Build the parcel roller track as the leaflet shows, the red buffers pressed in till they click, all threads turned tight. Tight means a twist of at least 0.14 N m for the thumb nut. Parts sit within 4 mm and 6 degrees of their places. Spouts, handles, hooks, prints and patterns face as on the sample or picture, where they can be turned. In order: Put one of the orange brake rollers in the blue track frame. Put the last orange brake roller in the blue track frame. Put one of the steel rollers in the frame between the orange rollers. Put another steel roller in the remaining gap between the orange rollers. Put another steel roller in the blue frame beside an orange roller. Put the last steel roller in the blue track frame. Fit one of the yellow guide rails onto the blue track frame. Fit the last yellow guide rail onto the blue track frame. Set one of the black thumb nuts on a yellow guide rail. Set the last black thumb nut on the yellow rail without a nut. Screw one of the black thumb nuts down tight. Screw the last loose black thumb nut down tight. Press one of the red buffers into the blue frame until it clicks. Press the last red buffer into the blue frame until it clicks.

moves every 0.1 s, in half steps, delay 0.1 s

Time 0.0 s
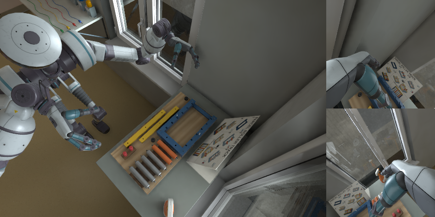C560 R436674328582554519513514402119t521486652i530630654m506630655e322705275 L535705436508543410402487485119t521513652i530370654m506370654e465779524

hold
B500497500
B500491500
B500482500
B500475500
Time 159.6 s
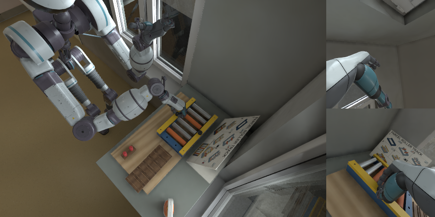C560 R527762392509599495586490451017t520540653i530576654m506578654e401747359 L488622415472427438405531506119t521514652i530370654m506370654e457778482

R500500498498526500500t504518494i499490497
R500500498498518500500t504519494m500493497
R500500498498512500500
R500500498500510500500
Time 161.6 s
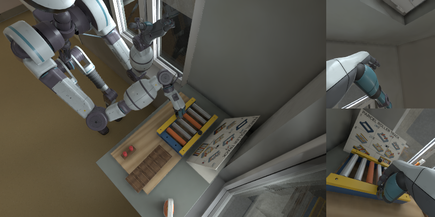C560 R528762392505599491548490413016t519541653i530576654m505578654e412748373 L488622415472427438405531506119t521514652i530370654m506370654e457778482

hold
Rt505514496i499492497m501495498
R497498497t502505499i500497499m500498499
Rt500499500i500501500m500501500
hold
R498494499i500501500m500501500
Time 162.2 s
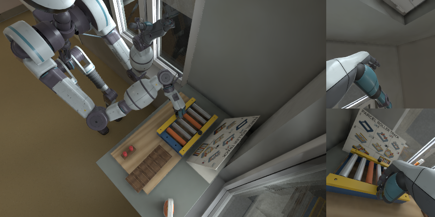C560 R527761391505599491548490413019t519539653i531578654m505579654e413748373 L488622415472427438405531506119t521514652i530370654m506370654e457778482

R500484500t500500499i500501500m500502500
R500474500500498500500t500498500i500503500m500504500
R500470500500492500500t500493500i500506500m500506500e502486483
R500474500500482500500t501493500m500504500e493486475
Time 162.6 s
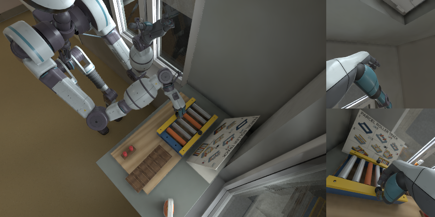C560 R527758391505599491548490413023t519537653i531580654m505582654e413747372 L488622415472427438405531506119t521514652i530370654m506370654e457778482

R500482500500472500500i499503500e481492468
R498490501502464499500e472498464
R498496500502460500500
R498496499502458499500t501500501
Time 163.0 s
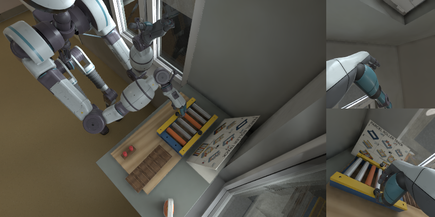C560 R527755391507599492568490427033t520531653i530584654m505585654e409745365 L488622415472427438405531506119t521514652i530370654m506370654e457778482

R498498499500458500500i500501501
R498500499502458500500
R498500499502460500500
R498500499502460500500e468492465
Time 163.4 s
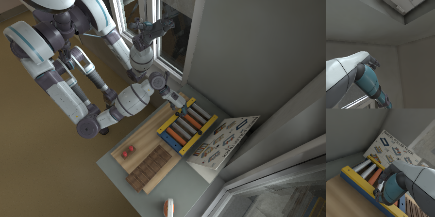C560 R527754391509599494584490447034t521531653i530585655m505585654e404745360 L488622415472427438405531506119t521514652i530370654m506370654e457778482

R498500499502462500500
R500498500502466500500
R500500500502474500500
R500500500502482500500
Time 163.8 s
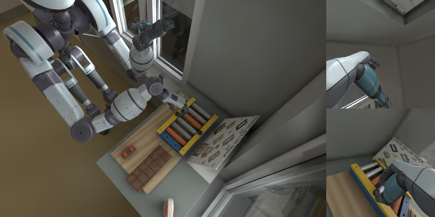C560 R527754391510599497595490472033t521531653i530585655m505585654e398743353 L488622415472427438405531506119t521514652i530370654m506370654e457778482

R500502498502490500500
R500500498500494500500
R500500500500496500500
hold
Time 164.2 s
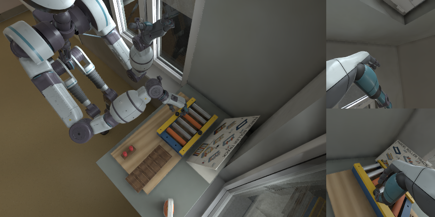C560 R527754391510599497597490477033t521531653i530585655m505585654e397743352 L488622415472427438405531506119t521514652i530370654m506370654e457778482

hold
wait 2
R500510500
R500520500
R500528500
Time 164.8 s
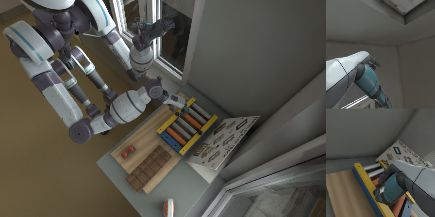C560 R527755391510599497597490477033t521531653i530585655m505585654e397743352 L488622415472427438405531506119t521514652i530370654m506370654e457778482

R500526500
R500526500
R500522500
R500514500
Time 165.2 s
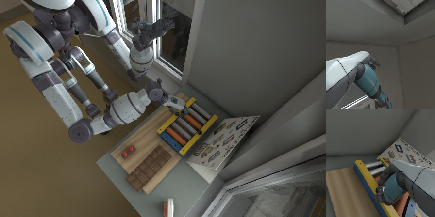C560 R527761391510599498597490477033t521531653i530585655m505585654e395746353 L488622415472427438405531506119t521514652i530370654m506370654e457778482

hold
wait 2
Rt500504500i500495500m500497501
Rt500506500i500493500m500496501
Ri500493499m500495500
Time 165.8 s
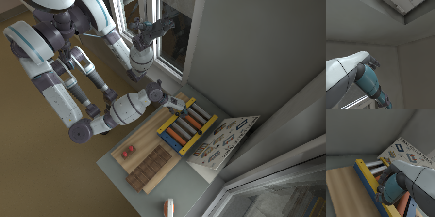C560 R527762391510599498597490477032t521532654i530584655m505584654e395746353 L488622415472427438405531506119t521514652i530370654m506370654e457778482

Rt500505500i500493500m500494500
Rt500505500i500494500m500494500
Rt500500499i500499500m500494500
Rt500505498i500495498m501498499
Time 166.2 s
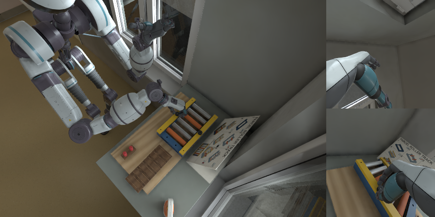C560 R527762391510599497597490477020t521538654i530577656m505578655e395746353 L488622415472427438405531506119t521514652i530370654m506370654e457778482

Rt501515495i500489496m501496497
Rt502524492i500484494m501493496
Rt502523493
R500498500500506500500t502520494i499486495e502496500
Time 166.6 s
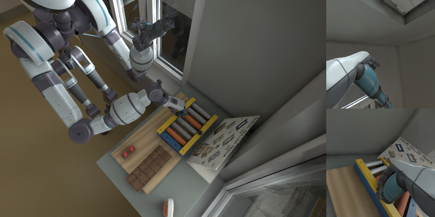C560 R527762391510599498597490477016t522540652i531575654m506577654e395746353 L488622415472427438405531506119t521514652i530370654m506370654e457778482

R500498500500518500500t502522493i499485495m500492497e508500506
R500498500500526500500t502523493i499484495
R500498500500530500500t502524492
R500498500500530500500t504523492
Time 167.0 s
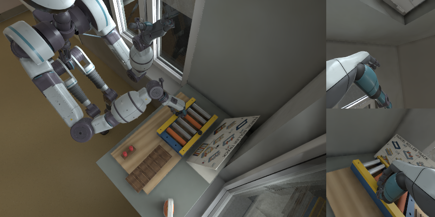C560 R527762391510599497593490465015t520540653i531574655m505577654e397746355 L488622415472427438405531506119t521514652i530370654m506370654e457778482

R500498498498530500500
R500498498498530500500
R500500498498530500500
R500500498498526500500
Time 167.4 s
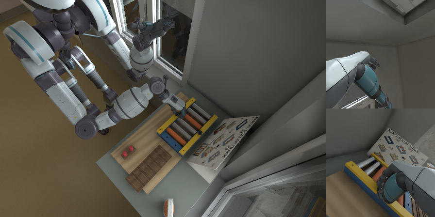C560 R527762392509599495584490447015t518540652i532573654m505578655e400748360 L488622415472427438405531506119t521514652i530370654m506370654e457778482

R499498496498520500500t509523493i498487495m501490496
R499498496498514500500
R499500496500512500500
R499500496500512500500
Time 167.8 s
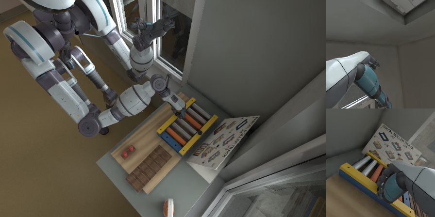C560 R527762392508599494576490436015t518540653i531573654m506578655e404749364 L488622415472427438405531506119t521514652i530370654m506370654e457778482

R497500497500512500500
R497500497498510500500t510524492e507494502
R497500497498510500500
R500500498500498500500
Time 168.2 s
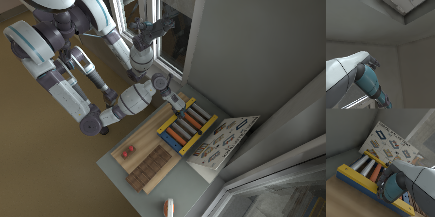C560 R527762392508599493572490432015t519541653i532573654m506578655e405749365 L488622415472427438405531506119t521514652i530370654m506370654e457778482

R500500498502496500500
R498500499
hold
Rt510523492
Rt507517495i498490496m500492497
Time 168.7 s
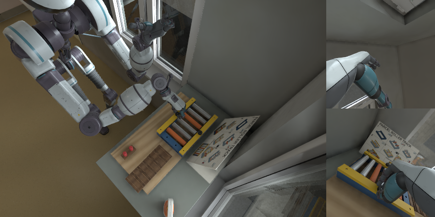C560 R527762392508599494573490433015t519541653i531573654m506578655e405749365 L488622415472427438405531506119t521514652i530370654m506370654e457778482

R499498498t502505499i499497499m500498499
Rt500499500i500501500m500501500
R498496499
R498494500t501500500i500501500m500501500
R498486500t501500500m500501500
R500476500t500497500i500502500m500503500
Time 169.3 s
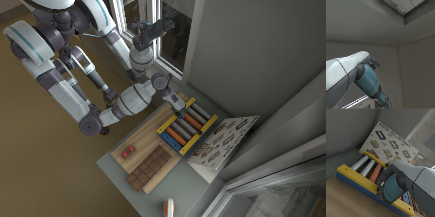C560 R527760392508599494573490432020t519538653i532576655m505580655e405748365 L488622415472427438405531506119t521514652i530370654m506370654e457778482

R507466494500496500500t501493500i500509500m500506500
R516464483500492500500i499509500
R536474462500482500500t502496500m500502500
R555488440500474500500
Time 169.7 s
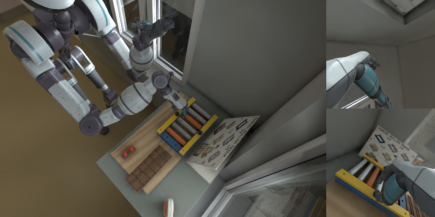C560 R531754388508599494577490437033t520532653i531584655m505585655e407744363 L488622415472427438405531506119t521514652i530370654m506370654e457778482

R565498425500468500500
R571500422500466500500i499500500
R572500419500466498500e511456472
R571500424501466498500
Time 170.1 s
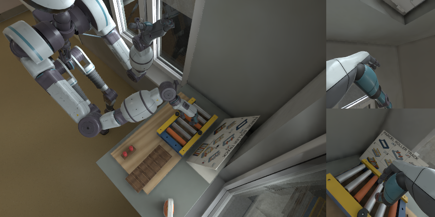C560 R543754375508600495588491454033t521531653i530585655m505585655e409739359 L488622415472427438405531506119t521514652i530370654m506370654e457778482

R561498431501470496500
R550500444501476496500
R537500458499482496500
R525500471500488498500
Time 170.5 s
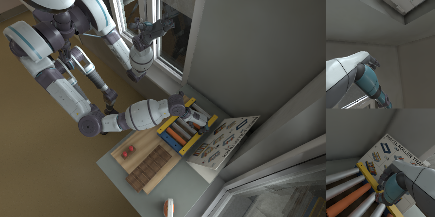C560 R555754362509600497596490473033t521531653i530585655m505585655e414729356 L488622415472427438405531506119t521514652i530370654m506370654e457778482

R518500481500492498500
R512500489500494498500
R507500494
hold
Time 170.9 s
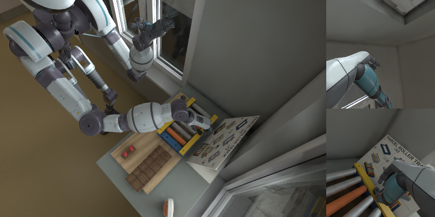C560 R558754359510599498597490477033t521531653i530585655m505585655e415728357 L488622415472427438405531506119t521514652i530370654m506370654e457778482

hold
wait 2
R500510502
R503522503
R503530503
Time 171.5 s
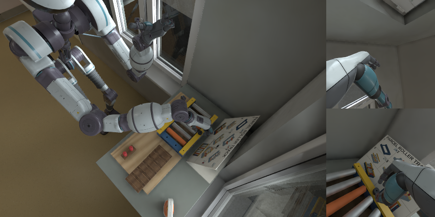C560 R558754359511599497597489477033t521531653i530585655m505585655e415728357 L488622415472427438405531506119t521514652i530370654m506370654e457778482

R502528501
R500526502
R500522500
R500512500
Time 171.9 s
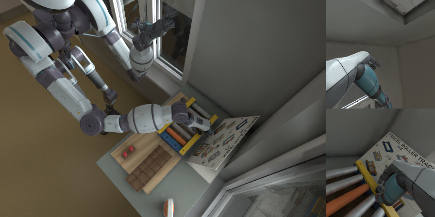C560 R559760360510599498597489477033t521531653i530585655m505585655e415730358 L488622415472427438405531506119t521514652i530370654m506370654e457778482

hold
hold
hold
R515494509501500506500
R529488517502500510500
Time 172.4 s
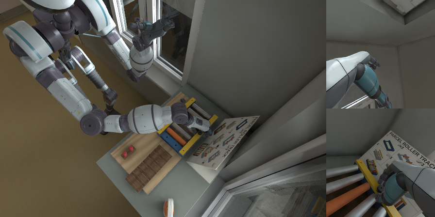C560 R559761360510599498597489477033t521531653i530585655m505585655e416730359 L488622415472427438405531506119t521514652i530370654m506370654e457778482

R539486517501500504500e541464522
R536496505499500494500
R532498490
R528500480
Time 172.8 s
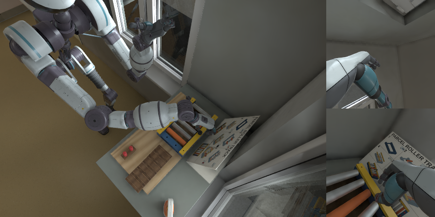C560 R565759362508600498597492477035t522529653i530585655m505585655e422725362 L488622416472427438405531506119t521514652i530370654m506370654e457778482

R521500470
R511504462498500499500t495503500
R493504458t493501500
R479502460t491498500
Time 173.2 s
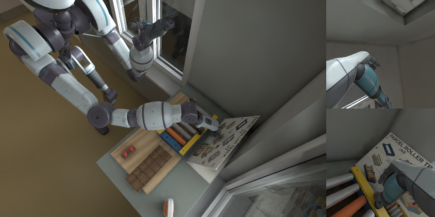C560 R570759358510599498597490477029t526535653i530585655m505585655e425722364 L488622416472427438405531506119t521514652i530370654m506370654e457778482

R468502473t493495500
R463502491t494491501
R465502507t498493501
R473500517t501496501
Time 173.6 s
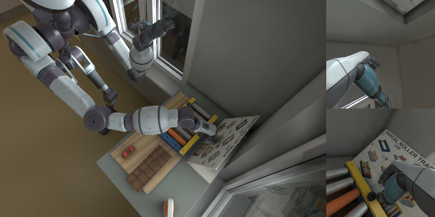C560 R564759353511599497597489477033t517532653i530585655m505585655e419726359 L488622415472427438405531506119t521514652i530370654m506370654e457778482

R482502525t503500500
R493500531t504501500
R504500532t503502500
R516500529t503502500
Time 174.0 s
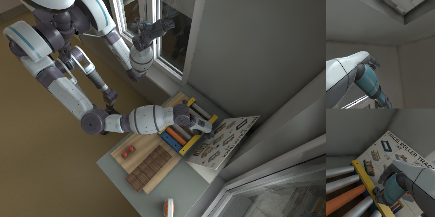C560 R561760357511599497597489477035t519529653i530585655m505585655e417728359 L488622415472427438405531506119t521514652i530370654m506370654e457778482

R526502522t503503500
R534502512t503504500
R534502495t502505499e529474515
R530500482t500506499
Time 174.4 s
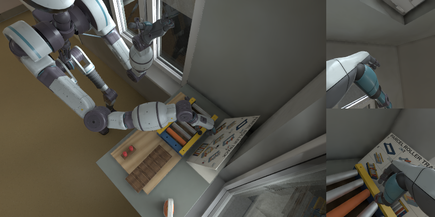C560 R566760362510599498597490477036t523528654i530585655m505585655e422725363 L488622415472427438405531506119t521514652i530370654m506370654e457778482

R521500470
R509500465t496503499
R494500460t493501500
R480500464t492498500
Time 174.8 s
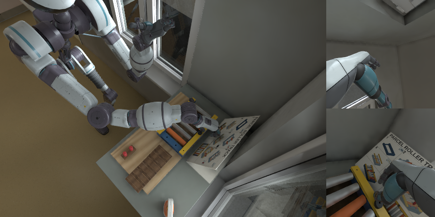C560 R570760358510599498597489477028t526536652i530585655m505585655e425722364 L488622415472427438405531506119t521514652i530370654m506370654e457778482

R471502475t493495501
R464502489t494491501
R466500505t498490501
R472502518t500492501
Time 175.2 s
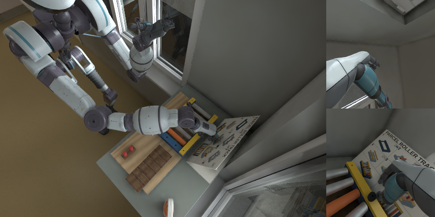C560 R565760353510599497597489477029t518536652i530585655m505585655e420724360 L488622415472427438405531506119t521514652i530370654m506370654e457778482

R482502525t503497501
R493502529t503501501
R506500531t503502500
R516500529
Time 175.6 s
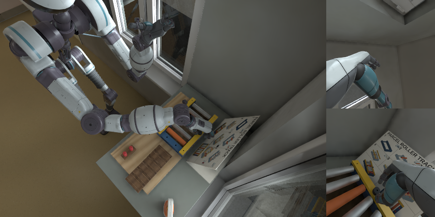C560 R561760358511599497597489477036t519528654i530585655m505585655e417728359 L488622415472427438405531506119t521514652i530370654m506370654e457778482

R526500522t503503500
R532500510t502505499
R534502495t501506499
R530500482
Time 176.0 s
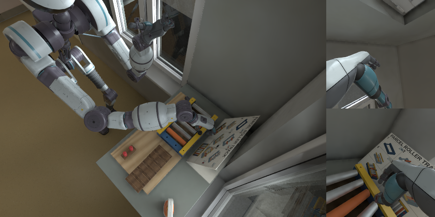C560 R566760362510599497597490477036t523528654i530585655m505585655e422726364 L488622415472427438405531506119t521514652i530370654m506370654e457778482

R521500470t498506499
R509502463
R493502458t494501500e494490483
R480500464t493498500
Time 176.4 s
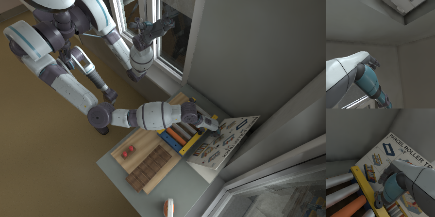C560 R570760357510599498597490477028t525536652i530585655m505585655e425722364 L488622415472427438405531506119t521514652i530370654m506370654e457778482

R469502475t495495501
R465504491t496493501
R466504503t498491501
R471502516t500492501
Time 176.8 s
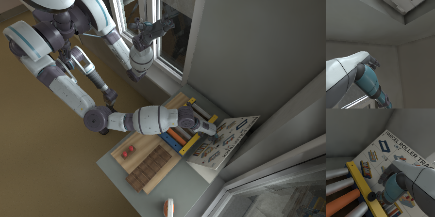C560 R564759353510599497597489477030t519535653i530585655m505585655e419725359 L488622415472427438405531506119t521514652i530370654m506370654e457778482

R480502526t501495501
R490502532t502498501
R505500534t502501500
R514502531t502502500
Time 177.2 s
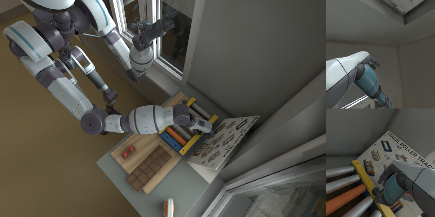C560 R561759358511599497597489477036t520528654i530585655m505585655e417729359 L488622415472427438405531506119t521514652i530370654m506370654e457778482

R527500524
R534500512t501503500
R538500496
R534500481t500504499
